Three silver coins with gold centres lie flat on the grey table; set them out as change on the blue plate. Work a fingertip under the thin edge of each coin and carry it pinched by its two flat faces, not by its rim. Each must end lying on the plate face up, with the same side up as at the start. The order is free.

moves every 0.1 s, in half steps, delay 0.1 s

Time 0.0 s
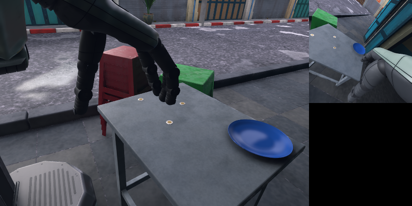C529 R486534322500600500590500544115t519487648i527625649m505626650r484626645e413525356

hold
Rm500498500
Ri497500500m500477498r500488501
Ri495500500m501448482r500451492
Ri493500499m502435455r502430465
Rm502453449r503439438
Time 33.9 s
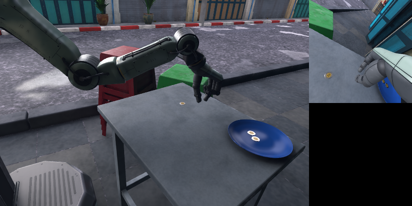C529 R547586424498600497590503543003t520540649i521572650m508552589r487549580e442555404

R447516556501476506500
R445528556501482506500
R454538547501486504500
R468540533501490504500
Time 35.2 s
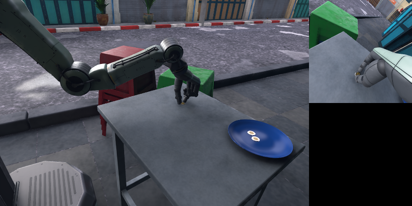C529 R533598438494600496582507557004t520540649i521573650m508552589r487549580e432563408

R462502475
R444502463
R429502451i500501500
R420502445
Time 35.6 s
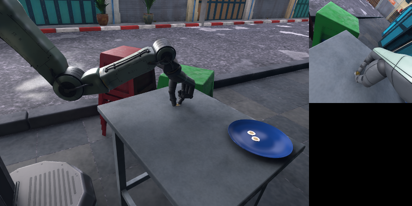C529 R523598431495600496582506557004t520540649i521573650m508552589r487549580e422570404

R417502443
R415502441
R415502443
R415502443
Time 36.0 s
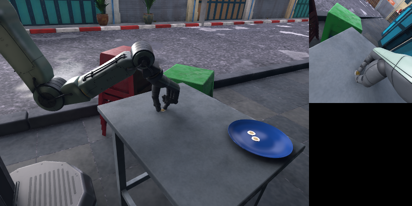C529 R505598418495600496582506557004t520540649i521574650m508552589r487549580e406577399

R415502441
R415502443i500500501
R415502443i500499501
R415502443
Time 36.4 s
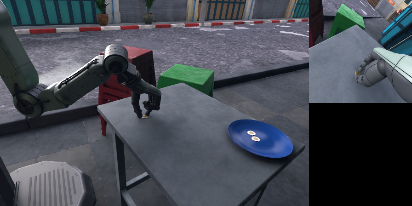C529 R486597406496600497582506557004t520540649i521574651m508552589r487549580e391580397

R420504445
R426504450i500499499
R442504462
R460504473500498500500
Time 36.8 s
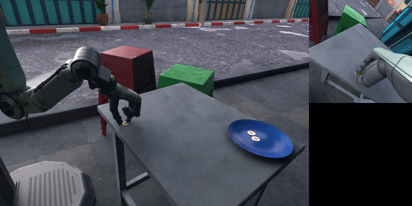C529 R470598394495600497582506557004t520539649i521573650m508552589r487549580e379582398

R473504482509498489500
R482508486517500477500
R486510490520500471500
R489510491522500469500
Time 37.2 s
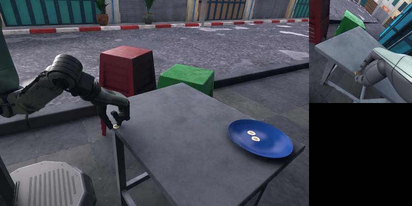C529 R465598391508600506581491558004t520540649i521573650m508552589r487549580e369582403

R489512491522500469500
R491512493522500469500
R491512493522502469500
R493514493522502469500
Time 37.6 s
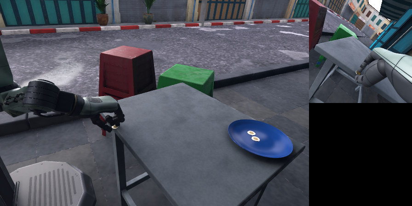C529 R464600390528594520576465555004t520540649i521573650m508552589r487549580e363581409

R493514495522500469500
R493514495522500469500
R495514495522500469500
R495512497520500471500
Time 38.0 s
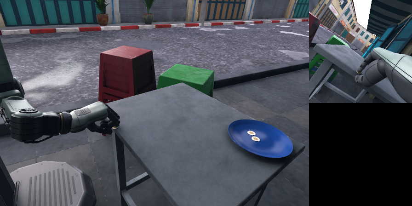C529 R463602390552577537563436545005t520540649i521574650m508552589r487549580e361580415

R498508498512500484500
R500504498503500495500
Ri500497499
R502502500
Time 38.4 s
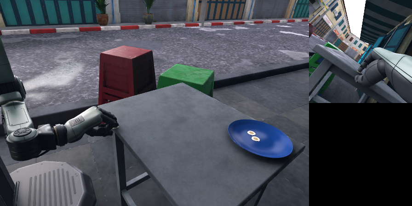C529 R462602389560568543555427540005t520540649i521575651m508552589r487549580e361580416

Rt500502500i500498500
Rt500505500i500499500
hold
Rt500505500i500499500
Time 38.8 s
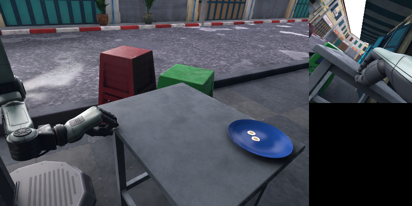C529 R463602389560568543555427540002t520542649i521574651m508552589r487549580e361580416

Rt500505500
hold
Rt499504500
Rt500502499i501494499
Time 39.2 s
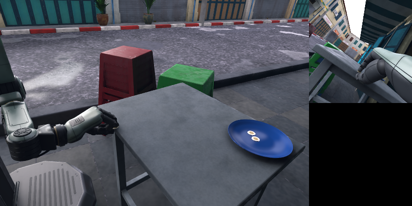C529 R463602389560568542555427540000t520548649i521575651m508552589r487549580e361580416

Rt500505498i501490498m500500498r500500498
R500500500m500500497r500500497
R500498502m500500496r500500497
R500496502i501491497m500500497r500500497
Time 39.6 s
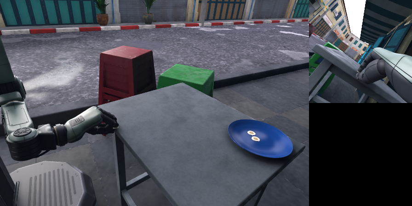C529 R463602389560568542555427540000t520549648i521573651m508553587r487549577e361580416

R500492500t501505498m500500497r500501497
R500488500t501507498i502490497m500500497
R500484500t501508497r500501498
R500478500t501508497i501491497m500500498r500500498
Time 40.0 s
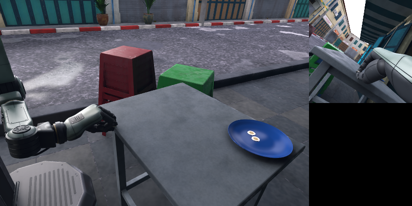C529 R463600389560568542555427540000t520551647i522569649m508553583r487550574e361580416

R502472500t501508497i501491497m500500498r500500498
R512466498500506502500t501509497i501490497m500500498r500500498
R528464496499512506500t501510497i502489497m500500498r500501498
R553458493499516508500t502511496i502488496m500500498
